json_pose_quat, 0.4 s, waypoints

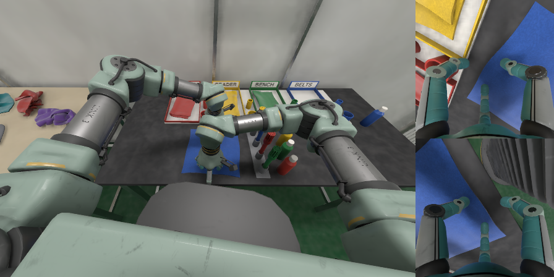R 341 36 850, -9 0 -100, -55 83 4, 64, tips 0 -40 147, 35 20 147, -34 20 147. L 588 49 855, 26 1 -97, -42 -90 -13, 65, tips 0 40 147, 35 -20 147, -35 -20 147. Base. Head 8 52. Camera 101 11 1384, 61 9 -79, 14 -99 0
{"right": {"position": [0.341, 0.036, 0.850], "rotation": [0.042, 0.290, -0.956, -0.010], "gripper": 0.064, "thumb": [0.000, -0.040, 0.147], "index": [0.035, 0.020, 0.147], "middle": [-0.034, 0.020, 0.147]}, "left": {"position": [0.588, 0.049, 0.855], "rotation": [0.037, -0.966, 0.224, -0.126], "gripper": 0.065, "thumb": [0.000, 0.040, 0.147], "index": [0.035, -0.020, 0.147], "middle": [-0.035, -0.020, 0.147]}, "base": [0.000, 0.000, 0.000], "head": [0.141, 0.908]}

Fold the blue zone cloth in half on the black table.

{"right": {"position": [0.341, 0.036, 0.836], "gripper": 0.065, "index": [0.034, 0.020, 0.147]}, "left": {"position": [0.588, 0.049, 0.841], "rotation": [0.037, -0.965, 0.224, -0.133], "gripper": 0.066, "thumb": [0.000, 0.039, 0.147]}, "head": [0.132, 0.903]}
